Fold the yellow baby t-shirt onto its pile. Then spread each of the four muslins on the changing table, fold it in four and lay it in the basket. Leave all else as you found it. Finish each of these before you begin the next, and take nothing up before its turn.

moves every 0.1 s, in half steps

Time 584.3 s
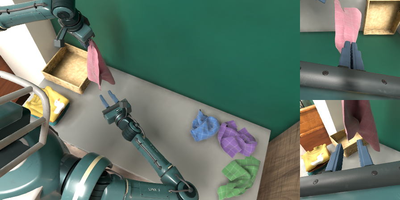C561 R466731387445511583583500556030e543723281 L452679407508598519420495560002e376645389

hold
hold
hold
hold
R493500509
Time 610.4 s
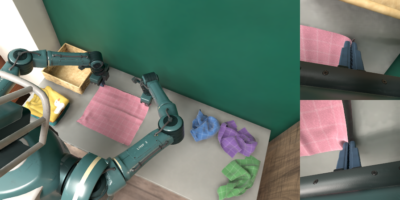C561 R515778401501600502538497592002e532698332 L452779427501600502538497592002e385702403

R492468482507498497500 L492468482507500497500
R491468480507500497500e520470476 L491468480507500497500
R489466474508500499500 L487466475507500497500e475468508
R485464469510500498500 L485464469509500496500
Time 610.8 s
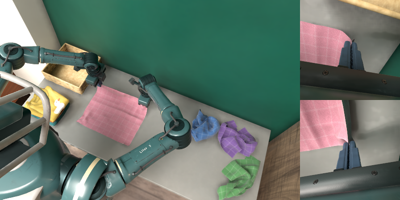C561 R513771396503600509538491592002e536692326 L450772422504600509538491592002e379696405

R482462462511500495500 L483462464511500495500
R479460457511500495500 L480462458511500495500
R478462453513500495500 L479464455513500495500
R477468451513500495500 L477468451514500496500
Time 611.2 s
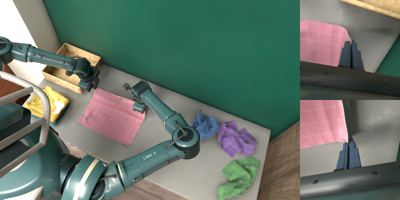C561 R508762386508598519537480591002e541687317 L446764412508598518537480591002e371689405

R475476452513500495500 L477476451514500496500
R477486451513500495500 L479486455513500495500
R478498453513500495500e514496466 L479498457513500495500
R479510455513500495500e512502471 L479508457513500495500
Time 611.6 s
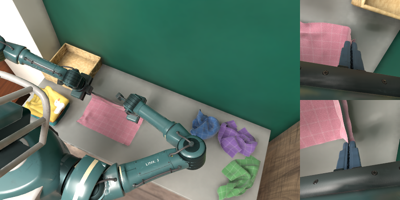C561 R503760376512595529536469588002e545685308 L441761402512595528536469588002e367685405

R477520456512500497500e508514477 L479520457513500495500
R477528456512500497500e506520482 L479530457513500495500
R479532457513500495500 L480534458513500495500
R481536456513500495500 L480536458513500495500
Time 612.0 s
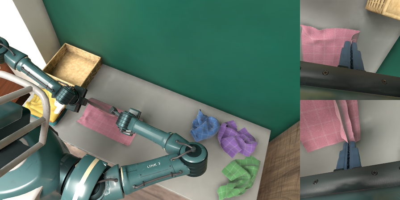C561 R499766366516591538535459584002e546689304 L437768393516591538535459585002e367688406

R481536460511500495500 L482538462511500495500
R483536464511500495500 L485536465512500497500
R484534468511498495500 L487534469511500495500
R485532469509500496500 L488532471509500496500e521530498
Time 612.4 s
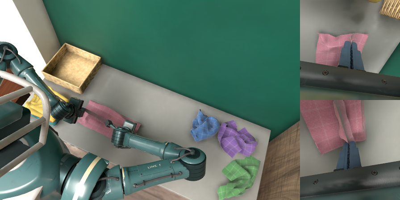C561 R495774359519587545533451581002e547696302 L434775386519587545533451581002e371696405

R486530473509500496500 L486532473507500497500e520530496
R488530477507500497500 L490530476507500497500e518530497
R492520486 L495518487
R498506494502500499500 L498506496502500499500
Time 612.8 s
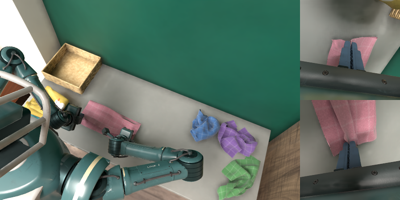C561 R493779355520585549532447579002e546702303 L432780382520585549532447579002e375702405

hold
hold
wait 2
L498500501
L498502501
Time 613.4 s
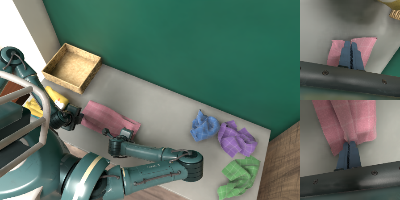C561 R493779355520585549532447578002e546703302 L432780382520585549532447579002e375702405

hold
hold
hold
R500500500496500502510 L500500500496500502510
R499502498493500503512 L499500498494500502511
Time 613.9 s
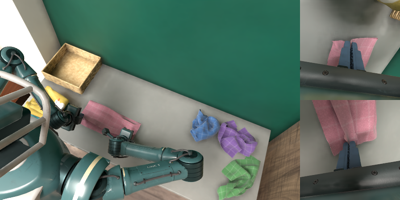C561 R493779355520586548532448579004e546702302 L432781382520586548532448579007e374702405

R499502498493500503500 L499500498493500503500
R498500496493500503500 L498502494491500504500
R496500491491500504500 L496500491489500505500
R494500485489500505500 L494500485489500505500
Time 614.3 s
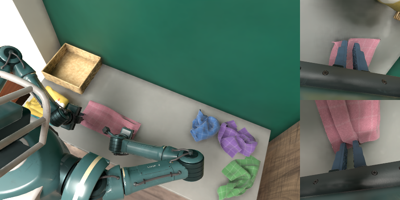C561 R493779354518589542534454582014e546701302 L431781380517589542534454582013e373701405

R491500480487500505500 L491500480489500505500
R489500474487500505500e501488502 L489500474489500505500
R488500472487500505500 L488500472487500505500
R489500474487500505503 L489500474487500505503
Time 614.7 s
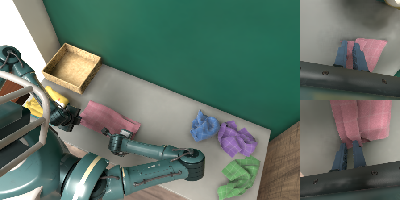C561 R491779348514593534535463586014e546699302 L429781375514593534535463586013e372701405

R493500479487500505500 L491502480485500506500
R496496486485500506507 L495498487485500506507
R498478494483500505500 L498478494483500507500
R500458500481500506507 L500456500482500508507
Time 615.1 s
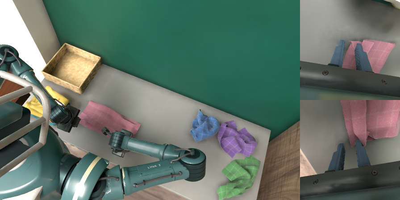C561 R489777345510597523537475589024e547696302 L428779372509597523537475590023e370699405

R501444502483500507500e501476497 L501442502483500507500e482450503
R503442503485500506500e502460490 L501442502485500506500e492470501
R506456504487502505500 L504458500489498505500
R509474507491506504503 L504478500492496501503e501478497
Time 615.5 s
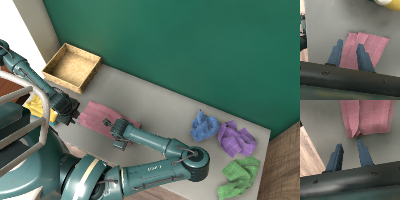C561 R490766346505599512538487591031e547688300 L428768372505599513537486592030e366692406

R517486508493510503500 L509488496496492500500
R524486511495514504500 L517490493496488502500
R529486512495520504500 L520490491496484500500
R534488514495524504500 L524492490497480499500
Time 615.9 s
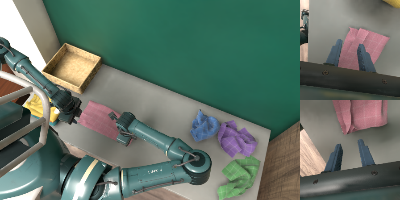C561 R495763348503600507548492587034e548687297 L431765371504599510529490595033e369689406

R537490517497526503500 L528492488497476499500
R539492516496528502503 L529494488497476499503
R539492516496532502500 L533494486497474497500
R540492518496534502500e501494491 L535496485497472497500
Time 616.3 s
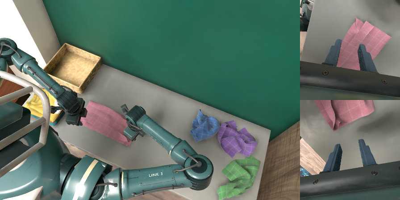C561 R503760351502600504566496575037e548687293 L438764369503600508511491599036e376690405

R541494520498532501500e501490493 L537496484497470499500
R538494519498532501500 L537496484497470499500
R531496517497534503500 L539496484497470497500
R528498519496534502500 L539498484497470497500
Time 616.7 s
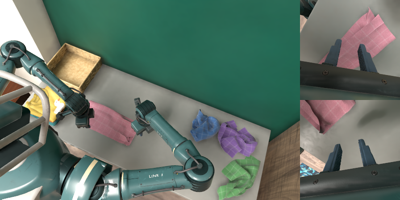C561 R511759355500600502583499556037e548686292 L446763365503600507488494599036e385692403

R523498518498532501500 L539498485499470498500
R516498517498530501500 L538500486499472498500
R509500516498528501500 L537500484499472498500
R504504516497528499500 L535502485497472499500
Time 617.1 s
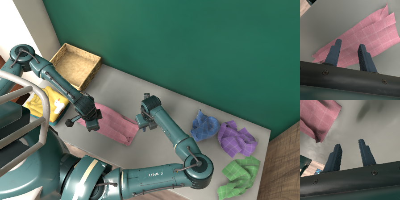C561 R515759359499600500593501536037e548686295 L454763362502600507466494594036e393694401

R500506515497528499500 L537504484497472497500
R496508517496528502500 L539506485498472496500
R491510519496528502500 L541508485499470498500
R489512520498530501500 L543510484499468498500
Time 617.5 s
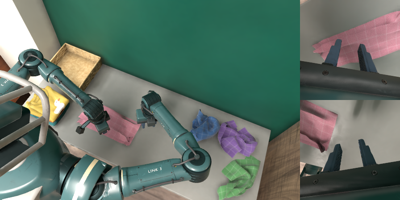C561 R514761363499600497599502515037e547686300 L463764359502600506446496584036e401697397

R485514521497530499500e493498529 L545512483497468499500e540508477
R481518521497528499500e490498537 L547512482497468497500
R479520522497528499500 L547514482498468496500
R476520521497530499500 L547516482499466498500
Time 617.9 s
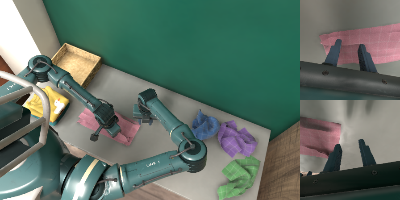C561 R510764368498600495600502493037e545687307 L473767355502600505427498568036e410699392

R472522521497530499500 L549518482499464498500
R470524521497530499500 L550518481499464498500
R466526523499530498500 L551520483499464498500
R466524521500528500500 L548520484498468496500
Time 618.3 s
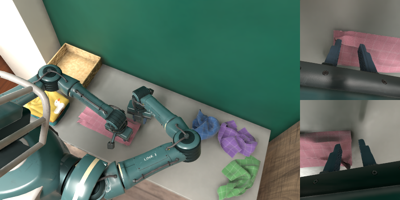C561 R503769372498600494595500470037e542689316 L484771351501600505411499546036e419704384

R479514513500518500500 L530512489499480498500
R493504503
hold
R500500500
